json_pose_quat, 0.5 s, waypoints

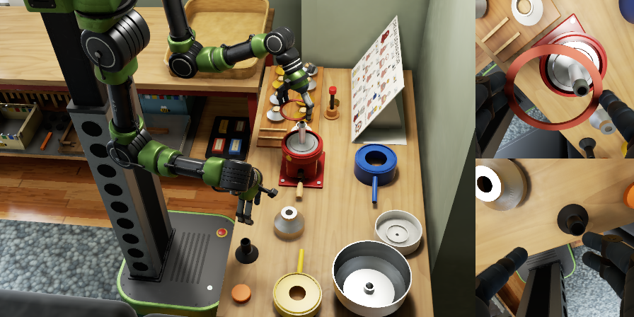R 384 -247 912, 0 0 -100, -25 -97 0, 57, tips 0 -38 145, 12 36 146, -12 36 146. L 481 112 998, -1 1 -100, 75 -66 -2, 95, tips 0 56 146, 12 -57 147, -12 -57 147. Base. Camera 614 -1252 2190, -17 68 -72, 98 16 -9
{"right": {"position": [0.384, -0.247, 0.912], "rotation": [0.000, -0.992, 0.127, 0.002], "gripper": 0.057, "thumb": [0.000, -0.038, 0.145], "index": [0.012, 0.036, 0.146], "middle": [-0.012, 0.036, 0.146]}, "left": {"position": [0.481, 0.112, 0.998], "rotation": [0.009, -0.910, -0.413, 0.003], "gripper": 0.095, "thumb": [0.000, 0.056, 0.146], "index": [0.012, -0.057, 0.147], "middle": [-0.012, -0.057, 0.147]}, "base": [0.000, 0.000, 0.000]}

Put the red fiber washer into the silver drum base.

{"right": {"position": [0.383, -0.248, 0.912], "gripper": 0.058, "index": [0.012, 0.037, 0.146], "middle": [-0.012, 0.037, 0.146]}, "left": {"position": [0.503, 0.082, 0.985], "rotation": [0.008, -0.905, -0.424, 0.006], "gripper": 0.081, "thumb": [0.000, 0.047, 0.147], "index": [0.012, -0.050, 0.147], "middle": [-0.012, -0.049, 0.148]}}
